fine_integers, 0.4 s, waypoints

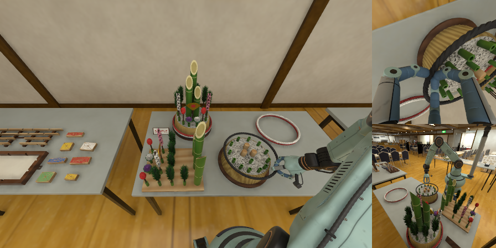R 298 -313 121, 32 24 -92, 77 50 40, 6, tips 0 -18 132, 5 5 133, -5 5 133. Base. Camera 49 197 817, 67 -11 -73, -16 -99 0
29776,-31338,12102,13856,25719,5568,594,0,-1833,13229,539,506,13285,-502,514,13258,0,0,0

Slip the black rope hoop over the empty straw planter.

29549,-31491,7607,13859,25679,5554,956,0,60,11908,-1650,-964,10830,1679,-955,10801,-1,3,0
